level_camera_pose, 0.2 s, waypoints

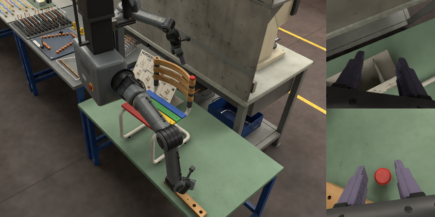R 192 1542 1151, 24 71 67, 94 0 -34, 48. L 172 1269 1949, 37 93 4, 14 -1 -99, 55. Base. Camera 1593, 2 66 75, 100 -3 0
R548886538524571567594500466048 L543817737537593504514499401055 B500500500

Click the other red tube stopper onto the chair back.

R548889538525571566594500465048
